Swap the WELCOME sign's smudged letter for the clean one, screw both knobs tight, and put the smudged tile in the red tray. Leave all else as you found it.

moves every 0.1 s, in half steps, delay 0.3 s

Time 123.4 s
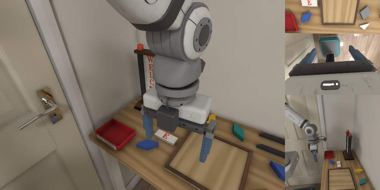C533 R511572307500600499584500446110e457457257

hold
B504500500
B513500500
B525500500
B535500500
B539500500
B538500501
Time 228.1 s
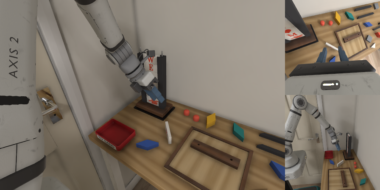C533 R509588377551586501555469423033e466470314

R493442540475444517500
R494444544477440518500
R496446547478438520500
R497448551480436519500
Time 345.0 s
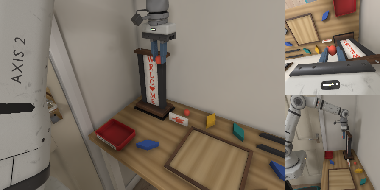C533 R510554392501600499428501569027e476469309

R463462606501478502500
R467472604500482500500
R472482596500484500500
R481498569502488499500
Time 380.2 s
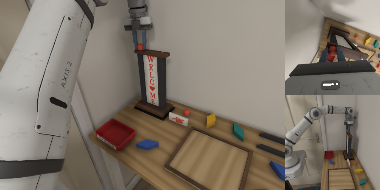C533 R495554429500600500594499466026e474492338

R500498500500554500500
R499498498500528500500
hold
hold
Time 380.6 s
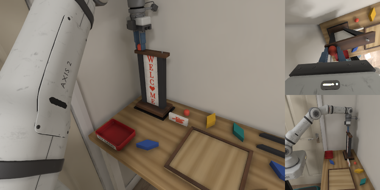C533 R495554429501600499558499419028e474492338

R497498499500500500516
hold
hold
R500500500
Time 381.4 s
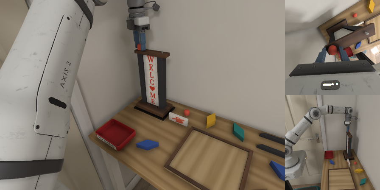C533 R495554429501600500548499412042e474492338

R501470497
R508452494
R521442489500498500500
R550450473500496500500
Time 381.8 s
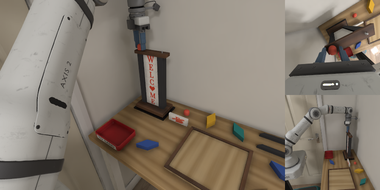C533 R495553429501600499548499412042e474492338

R579472457500494500500
R599494446500494500500
R605508444500490500500
R603526445500486500500
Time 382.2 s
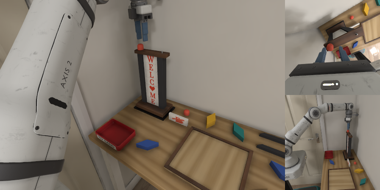C533 R499543426501600500549499413042e476490337

R601542446500484500500
R592560449500480500500
R581574456499476498500
R567592464499472498500
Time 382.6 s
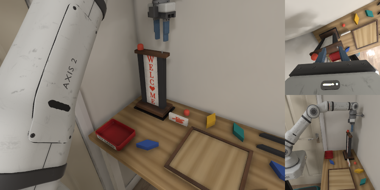C533 R517543417500600500554499416042e484486330

R555602471499470498500
R543610478500470500500
R532614483500470500500
R520620490500468500500
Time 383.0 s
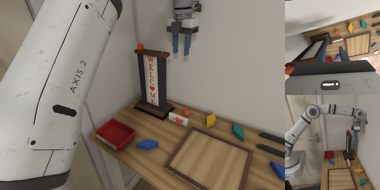C533 R537559407500600499568499427042e492487327

R512620493499468498500
R506620498499470498500
R502620499502472499500
R500614500502476499500
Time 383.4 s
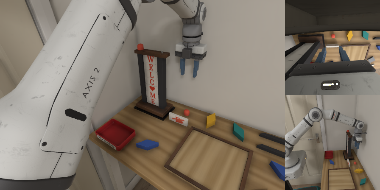C533 R544582403500600499582500443042e498493329

R500602500500482500500
R500574500500490500500
R500546500
R499520498
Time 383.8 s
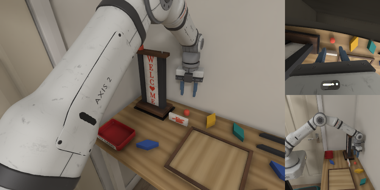C533 R545607403500600500592499461042e502502334

hold
hold
R500498500500498500500
hold
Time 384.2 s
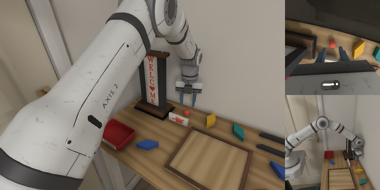C533 R545618403500600499594499465042e504508337

hold
hold
R500512500
R500528500
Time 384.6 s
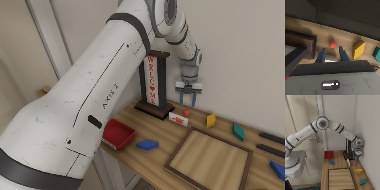C533 R545618403500600499594499466042e503508337

R500548500
R500558500
R500554500
R500540500
R500520500
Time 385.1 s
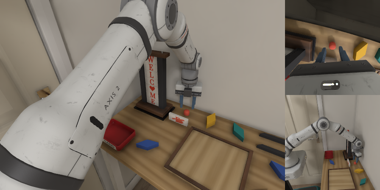C533 R545623403500600499594500466042e504511338

hold
hold
R500498500500502500460
R500500500500502500460
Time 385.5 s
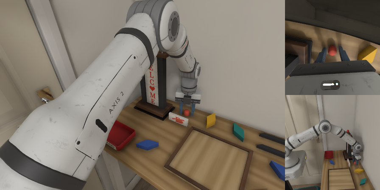C533 R545632403500600499594500466042e506516341

R500500500500500500460
hold
hold
hold
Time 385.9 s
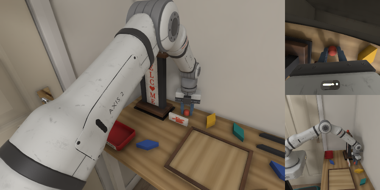C533 R545632403500600499594499465027e506516341

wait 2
R499486498
R499470498
R499444498500498500500
R497422497500492500500
R492402490500474500500
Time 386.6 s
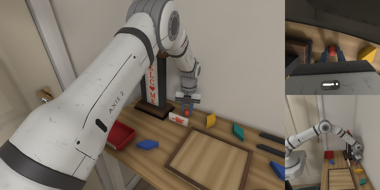C533 R545630403500600499594499466026e506516340

R486392482500454500500
R481390475500438500500
R480392472498430501500
R478398472498426501500
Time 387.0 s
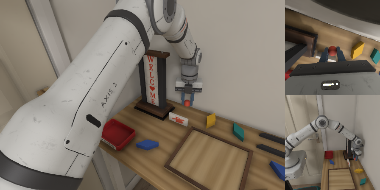C533 R544617402501600500596499473026e503506336

R477402475498424501500
R476406478500424500500
R477410481500424500500
R477414486500424500500
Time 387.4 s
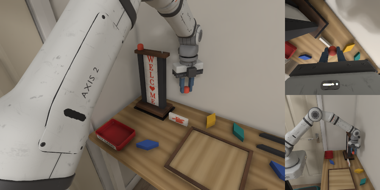C533 R540593396500600500597500526026e497491328

R475418493500424500500
R474422500500424500500
R474424504500424500500
R474428511498424501500
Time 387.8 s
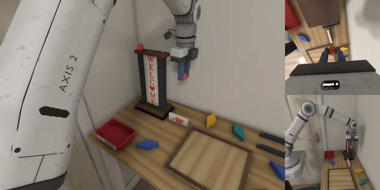C533 R535575393500600500570500572026e491481320

R474434515498424501500
R475438523500424500500
R473442528500424500500
R472448533500424500500
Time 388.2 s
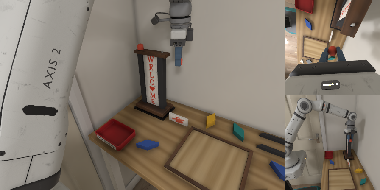C533 R530559394500600499523501597026e486476316

R470452538500424500500
R472456542500424500500
R473458544500426500500
R474468541501432502500
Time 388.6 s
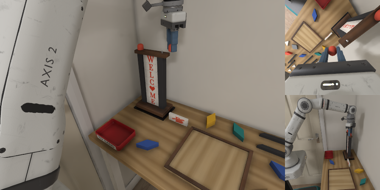C533 R524548400500600499470501595026e483476317

R478476535501442502500
R483490522500460500500
R490502513500476500500
R496504506500488500500
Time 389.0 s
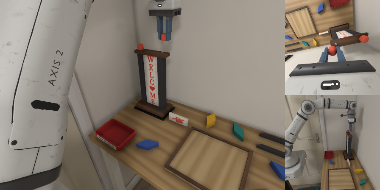C533 R519540408500600499428501570026e482479322

R501502502
hold
R499500498
hold
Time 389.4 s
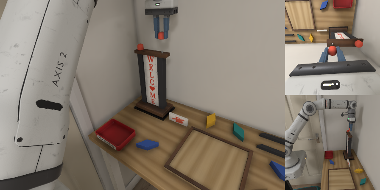C533 R517540411500600499418501557026e482481325

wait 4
R500500500
hold
hold
R500512500
R500526500
R500544500
R500550500
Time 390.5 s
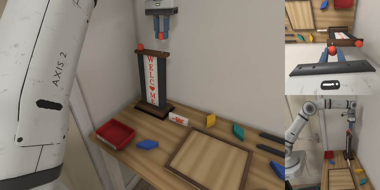C533 R517540411500600499418501557026e482481325

R500546500
R500532500
R500520500
R500514500
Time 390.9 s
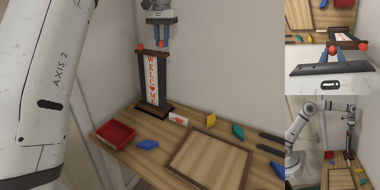C533 R517548411500600499418501557026e482481325

hold
R500502500
R500502500
hold
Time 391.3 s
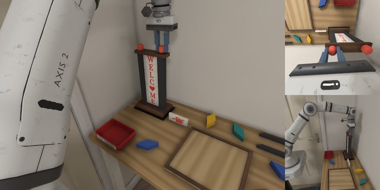C533 R517553411500600499418501557026e482482326

R500502500500508500500
R500502500500550500500
R500502500500596500500
R500502500500624500500
R500502500500630500500
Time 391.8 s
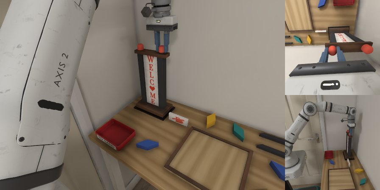C533 R517553411500600499421501561026e482482326

R500502500500630500500
R500502500500630500500
R500502500500630500500
R500502500500630500500
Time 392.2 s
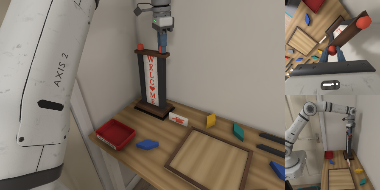C533 R517553411500600500492500600026e482482326

R501502502500630500500
R501502502500630500500
R501502502500630500500
R501502502500630500500
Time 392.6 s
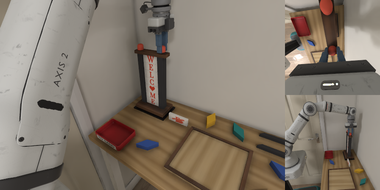C533 R517553411501600500565500576026e482482326

R501502502500630500500
R501502502500628500500
R501502502500628500500
R501502502500630500500
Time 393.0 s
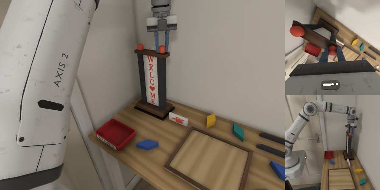C533 R517554411501600499600499496026e482482326

R501502502500630500500
R503502501502630499500
R503502501502630499500
R503502501500630500500
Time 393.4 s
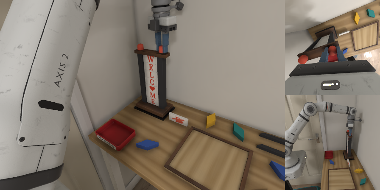C533 R517554411500600499550499413026e482482326

R502502499500630500500
R502502499500630500500
R502502499500630500500
R502502499500628500500
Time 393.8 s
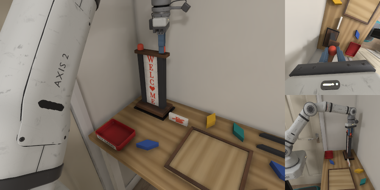C533 R517554411500600499474499403026e482482326

R502502499500614500500
R500502500499598498500
R500502500499574498500
R500502500500550500510
